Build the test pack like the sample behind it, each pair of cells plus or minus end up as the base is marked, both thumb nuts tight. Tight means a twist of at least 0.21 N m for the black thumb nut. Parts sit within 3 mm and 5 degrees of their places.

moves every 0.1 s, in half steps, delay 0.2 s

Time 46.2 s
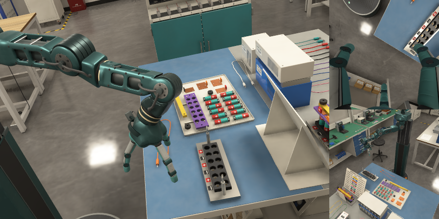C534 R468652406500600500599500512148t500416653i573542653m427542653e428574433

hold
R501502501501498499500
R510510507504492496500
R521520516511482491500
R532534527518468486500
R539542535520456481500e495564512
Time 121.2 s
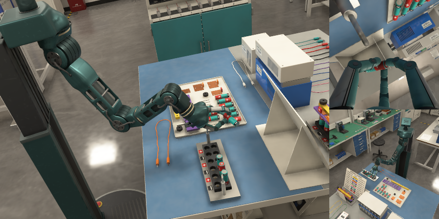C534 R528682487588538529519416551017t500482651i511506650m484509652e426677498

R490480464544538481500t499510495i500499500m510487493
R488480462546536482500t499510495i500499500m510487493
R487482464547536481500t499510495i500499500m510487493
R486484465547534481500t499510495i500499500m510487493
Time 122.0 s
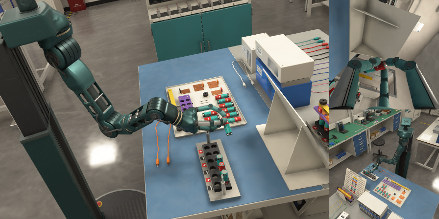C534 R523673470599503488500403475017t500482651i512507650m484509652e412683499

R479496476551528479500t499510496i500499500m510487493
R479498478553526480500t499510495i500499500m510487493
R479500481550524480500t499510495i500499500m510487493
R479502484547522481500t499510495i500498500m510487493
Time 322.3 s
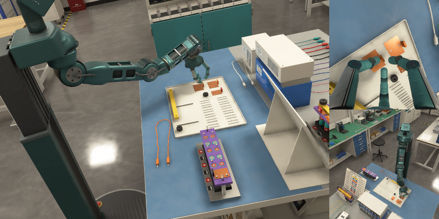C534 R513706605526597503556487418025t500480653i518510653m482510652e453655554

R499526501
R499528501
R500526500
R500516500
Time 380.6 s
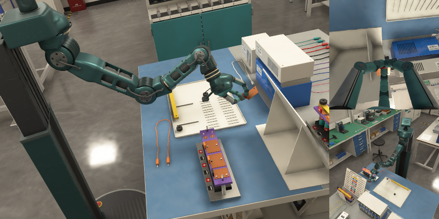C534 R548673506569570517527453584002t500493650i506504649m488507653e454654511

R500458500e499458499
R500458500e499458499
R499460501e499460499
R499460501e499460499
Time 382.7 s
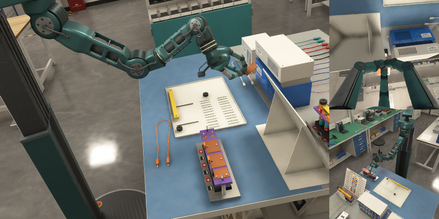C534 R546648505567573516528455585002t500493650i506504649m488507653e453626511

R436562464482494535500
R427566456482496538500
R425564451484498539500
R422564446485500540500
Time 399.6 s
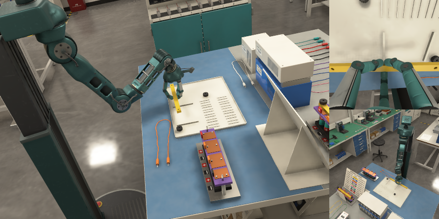C534 R482702566501600492459493409015t500490649i508505652m477513653e420673528

R583468402493500505500i486494492
R577470397496500504500i486494492
R570470393497498506500i486494492m517491492
R562470389500498506500i485495492m517491492
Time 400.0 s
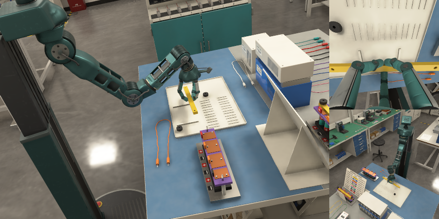C534 R500696546497599486459486410014t500490649i508505652m477513653e435666525

R556468384500498506500i485495492m517491492
R548470381502498504500i485495492m517491492
R539470379504498504500i485495492m517491492
R529472375506500503500i485495492m518491492
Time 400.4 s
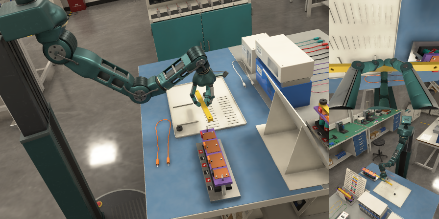C534 R514689519492599487462485409014t500490649i508505653m477513653e450653511

R520472373506500503500i485496492m518491492
R513476372507500501500i485496491m518491492
R503480371507502498500i485496492m518491492
R495486369508502497500i485496492m518491492
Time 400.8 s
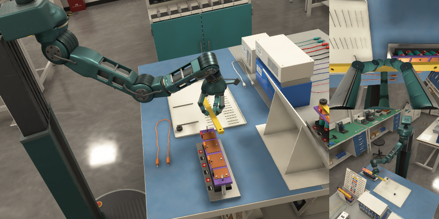C534 R519684496490599491462488408014t500490649i508505653m477513653e455646500

R487492375508502497500t499501499i485496492m518491492
R480500385507504495500t499501499i485497492m518491492
R478508405504504496500i485497492m518491492
R479514425501504496500t499501500i485497492m518491492
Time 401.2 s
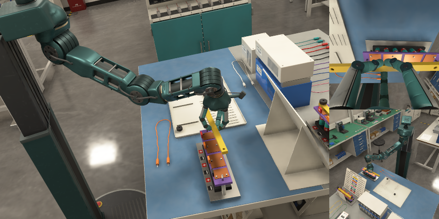C534 R517682470492600498460495408014t500490649i508504652m477513653e456637483

R486518450t499501500i485497492m518491492
R490518472t499501500i485497493m518491492
R497510489500500500500t499501499i485497492
R498504496t499501499i485497492m518491491
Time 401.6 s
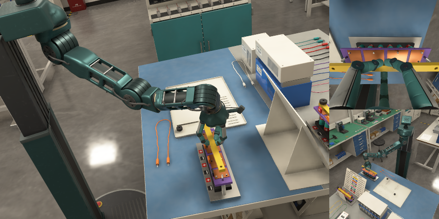C534 R514685455495600499458497409015t500489650i508504653m477513653e453635473

Rt499501499i485497492m518491491
Rt499501500i485498492m518491491
Rt499501500i485498492m518491492
Rt499501500i485498492m518491492
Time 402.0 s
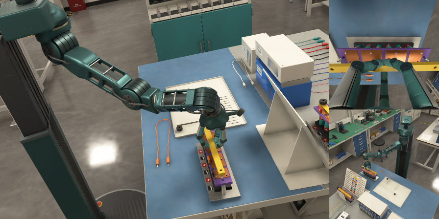C534 R513686454495600499458497409015t500489649i508505653m477513652e453635472

Rt499501500i485498493m518491492
Rt499501500i485498493m518491492
Rt499501500i485498493m518491492
Rt499501499i485498492m518491491
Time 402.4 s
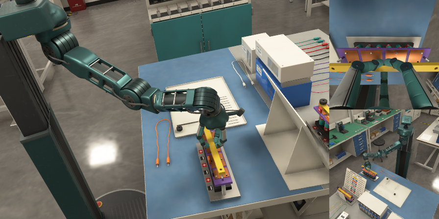C534 R513686454495600499458497409015t500489650i508505653m477513652e453635472

R500500500t499501499i485498492m518491491
R506506500503504500500t499500500i485498493m518491492
R508512500504506501500t499500500i485498493m518491492
R506512500t499500500i485498493m518491492
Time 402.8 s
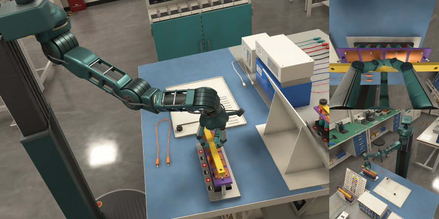C534 R514687454495600500457498410015t500489650i508505652m477513652e453634472

R503508500t499501500i485498493m518491492
R500506500t499501500i485498493m518491492
R500506500t499501500i485498493m518491492
R500508500t499501500i485498493m518491492
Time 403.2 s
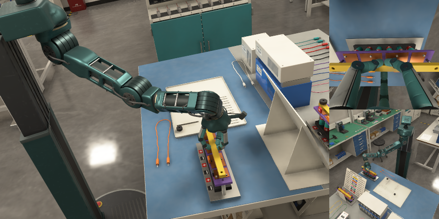C534 R515689454494600501456499410015t500489650i508505653m477513652e454632471

R500506500t499501499i485498492m518491491
Rt499501499i485498493m518491492
Rt499501499i485498492m518491491
Rt499500500i485498493m519491492
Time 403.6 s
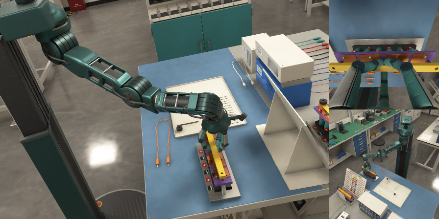C534 R515690454494600501456499410015t500489650i508505653m477513652e454632471

R499500501t499500500i485498493m519491492
Rt499501500i485498493m519491492
Rt499501500i485498493m519491492
Rt499501500i485498493m519491492
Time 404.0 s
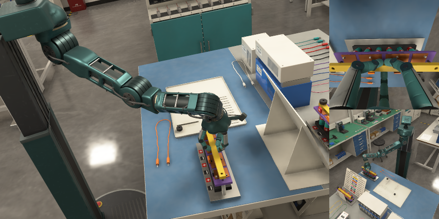C534 R515690454494600501456499410015t500489650i508505653m477513652e454632472

Rt499501499i485498492m519491491
R500500500t499501499i485498492m519491491
R500506500t499501499i485498492m519491491
R500514500t499500499i486498493m519491491
R500516500t499500500i486498493m519491491
R500514500t499501500i486498493m519491491
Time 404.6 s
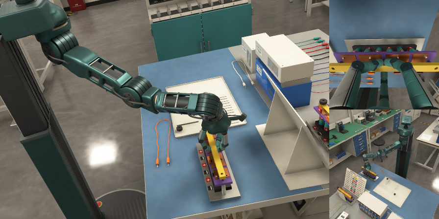C534 R515691454494600501456499410015t500489650i508505652m477513652e454632472

R500512500t499501500i486498493m519491491
R500510500t499501499i486498493m519491491
Rt499501499i486499493m519491491
Rt499501500i487499494m519491491
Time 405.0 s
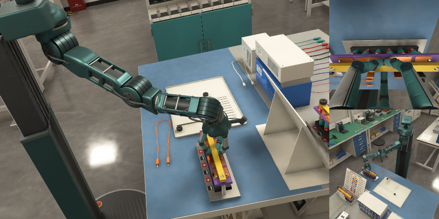C534 R515694454494600501456499410015t500489650i508504652m477513652e454632471

Rt499500500i487499494m519491491
Rt499501500i487499494m519491491
Rt499501500i487499494m519491491
Rt499501500i487499494m519491491
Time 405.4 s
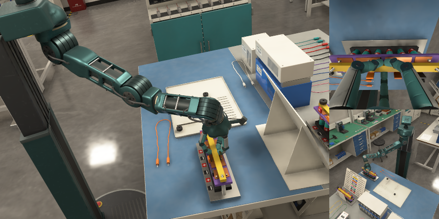C534 R515694454494600501456499410015t500489650i508504652m477513652e454631471

Rt499500500i490498496m515493494
Ri496500499m505497499
Rt500499500i501500500m499500500
Rt500498500i501501500
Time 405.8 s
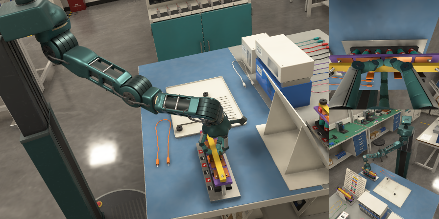C534 R515694454494600501456499410015t500489650i508504652m477514653e454631471

Rt500497500i502501500m500500499
Rt500497500i503502500m499501499
Rt500493501i508505501m496502500
Rt500488502i519511501m492505500
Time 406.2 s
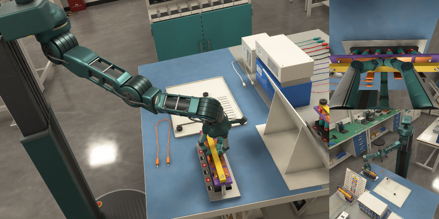C534 R515694454494600501456499410018t500487650i508505651m474515653e454631471

Rt500488502i522512501m491505500
Rt500489502i520512501m494503500
Rt500492501i515508501m501500500
Rt500494501m504498500
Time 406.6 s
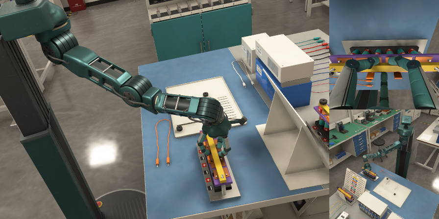C534 R515694454494600501456499410040t500477651i521512651m468519653e454631471

R499506501t500495501i505503502m505497500
Rt500497501i503501502m505497500
Ri501500502m504497500
Rt500499501i499500502m504498500
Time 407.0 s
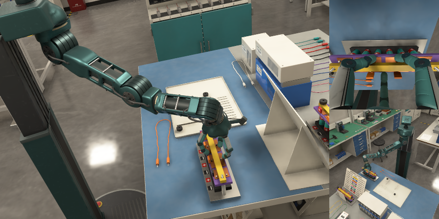C534 R515694454495600501456499410052t500469652i532518651m470517653e454632471

Rt500500501i498499502m503498500
Rt500501500i498499502
R497508503501500501500t500502500i497498502
R497504503t500502499i497498501
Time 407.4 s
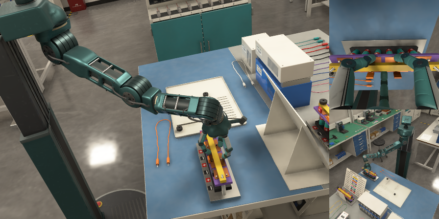C534 R515694454495600501456498410048t500468653i530517653m474515653e454632471

R497494503t500502500i496498501
R499480507t500502500i496498500
R507462517t500501500
R512454538500498503500t500502500i496498499
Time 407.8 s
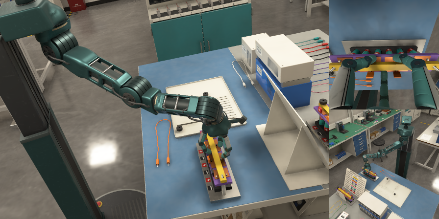C534 R515693454494600501456498410044t500470653i527515654m475515653e453633472

R523466572500498506500t500505498i492496497m506497498
R532484602499500507500t500502500i498499499m503498500
R534500620498500509500t500501500
R530510624498502509500
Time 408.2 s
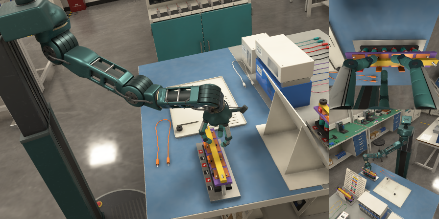C534 R517686462493600501457498410037t500473652i522513653m476514652e456633476

R522514625495504509500
R513518625495506509500
R508520626496508507500
R505524626496508504500
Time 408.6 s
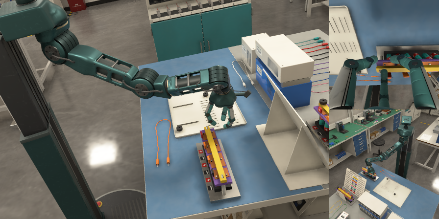C534 R524687491485599498455492411036t500474652i523513652m478513653e461636494

R499528623494510503500
R495528625493512502500
R492528622494512500500
R488530621496512499500
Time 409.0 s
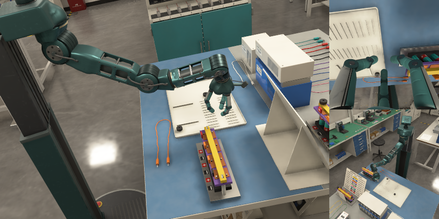C534 R524693517481598495450486415036t500474652i523513652m478513653e460641510

R482530621496514496500
R482528621497514492500
R481526623499514489500
R481524620501514487500
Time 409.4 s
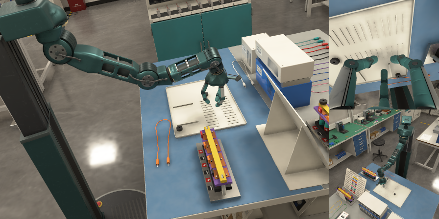C534 R521699543482598493441484421036t500474652i523513652m478513653e455646524

R479520616503512484500
R480516606505510483500
R483510590506508484500
R488508570506506487500
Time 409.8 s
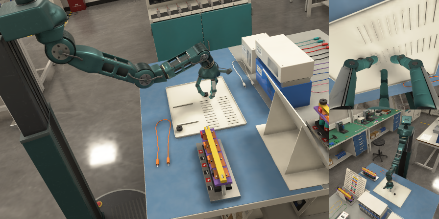C534 R517704568491600495433491426036t500474652i523513652m478513653e448651535

R492508547507504490500
R496510526
R499506510
R500502503501500499500
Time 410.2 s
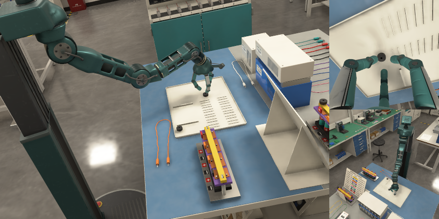C534 R515705581500600500430500429036t500474652i523513652m478513653e444653540

hold
R500500500
hold
hold
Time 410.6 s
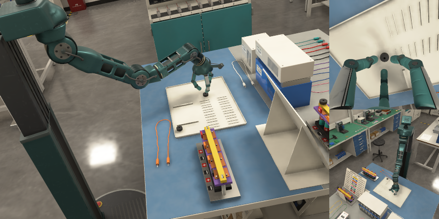C534 R515706582500600500430501429036t500474652i523513652m478513653e444654540

hold
R501512499
R501522499
R501526499
R501526499
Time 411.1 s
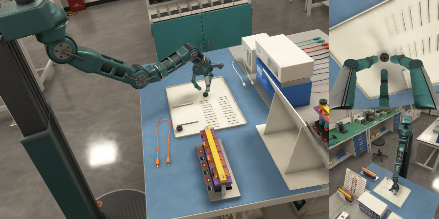C534 R515707582500600500430500429036t500474652i523513652m478513653e444654540

R501528499
R500526500
R499516499
hold
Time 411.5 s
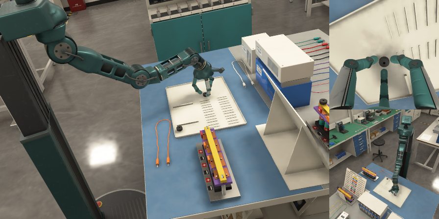C534 R515713581500600500430500429036t500474652i523513652m478513653e444654540

R500500500
R500500500499498501500t500503500i498499500m503498500
Rt500505500i496498500m505497500
R500500500500500500500t500505500i496498500
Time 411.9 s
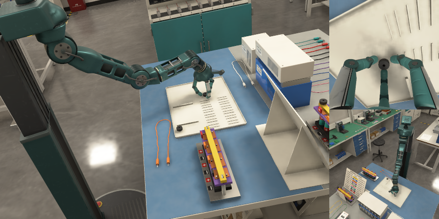C534 R515715581500600500430500429035t500474652i523513652m478513653e444653540

Rt500505500i496497500m505497500
Rt500505500i496497500m505497500
Rt500501499i499499499m502499499
Rt500505497i493496496m507496496
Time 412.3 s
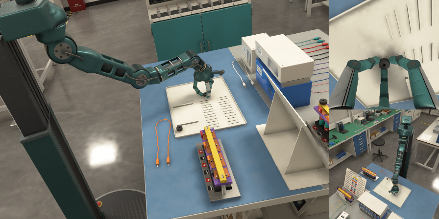C534 R515715581500600500430500429025t500480653i519511653m482510653e444653540

Rt500511495i487492493m513492492
Rt500514494i484491491m517490490
Rt500513494i484491492m516491491
hold
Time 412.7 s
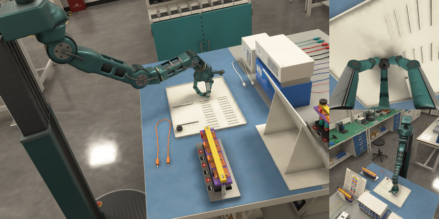C534 R515715581500600500430500429023t500481652i518510652m484509652e444653540

Rt500510495i487492494m513492493
Rt500508496i490494495m511494494
R500496500m511494495
R500484500
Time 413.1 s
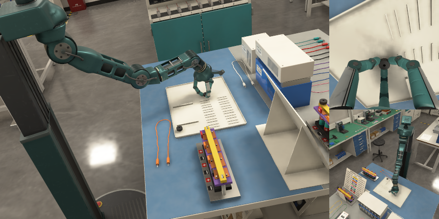C534 R515715581500600500430500429022t500481652i518510652m484509652e444653540

R500472500499498499500
R495468493493490499500
R489470482484482499500
R486478468473470497500
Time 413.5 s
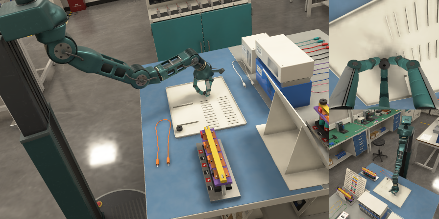C534 R515711581501600499431500428023t500481652i518510652m484509652e444654540

R487486458466460496500i489493495m512493494
R491490454463454496500i489494495m511493494
R498488452462452495500
R502486453463450496500
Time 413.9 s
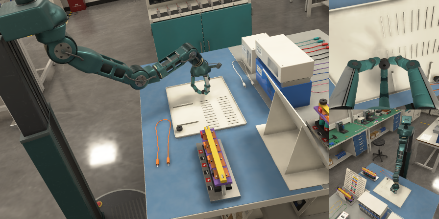C534 R513707574506598480450486415023t500481652i518510652m484509652e442655540

R506484454466450496500
R511482458467450495500
R514480461469448496500
R515480465469448499500
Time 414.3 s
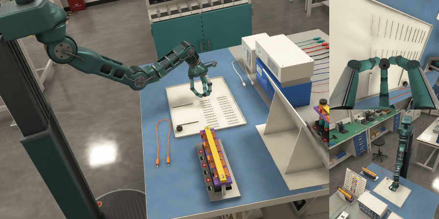C534 R514703563520590460481464409023t500481652i518510652m484509652e441656540

R518480468470448497500
R521482473472448499500
R521480476474448498500
R523480480474448498500
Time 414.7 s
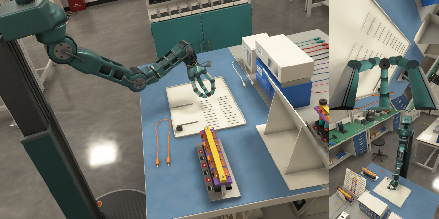C534 R518699556540579453514445418023t500481652i518510652m484509652e440657539

R520482483476446500500
R519484488476446500500
R519486491479446500500
R519488493480446501500
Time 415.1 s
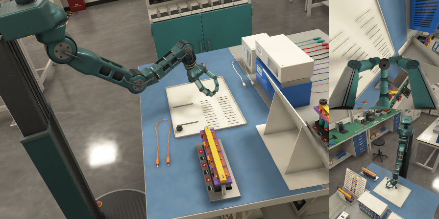C534 R523695552557571459542432440023t500481652i518510652m484509652e440658537

R518488495482448502500
R515490498482448502500
R514492499482446502500
R511494502483446501500
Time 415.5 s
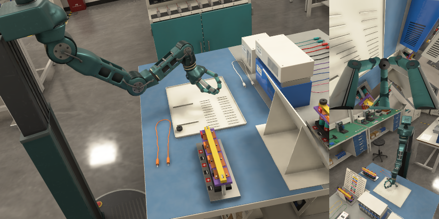C534 R527692551569567472558426466023t500481652i518510652m484509652e440659535

R509496502485446502500
R506496503486446501500
R504496501486450501500t500509496i489493494m512493494
R501498501492468500500t500508497i489493495m511493495
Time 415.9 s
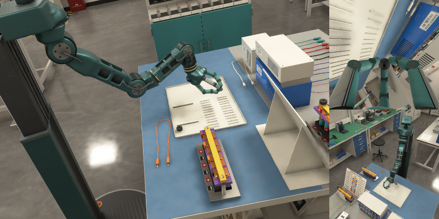C534 R530691552575566496566425504023t500481652i518510652m484509652e440660532

R500498500497488500500i489493495
R500500500i490493495
hold
R500500500500496500500
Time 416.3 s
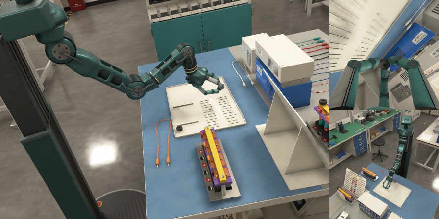C534 R530691553575566507564426521023t500480652i518510652m484509652e439661531

R500500500494478500500
R499500499489458501500
R496500499486448501500
R493500496486446501500
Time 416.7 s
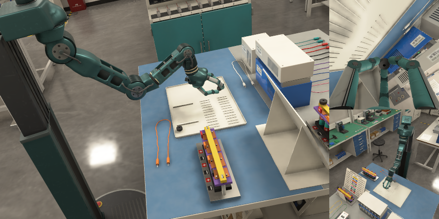C534 R530691553573567516560427533023t500480652i518510652m484509652e440661529

R491502495487446499500
R490502493487446499500
R488504489486446498500i490493495m511493494
R485504487486446498500t500509496i489493494m512492493
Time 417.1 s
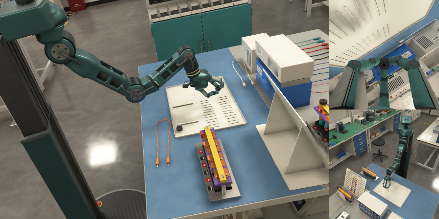C534 R528691553562569536541431560023t500480652i518510652m484509652e439662526

R484506482484446497500i490493495m511493494
R485506481484446497500t500510496i488492494m512492493
R485508475483446495500t500511495i487491493m514491492
R483508471483448495500t500513494i485490492m515490491
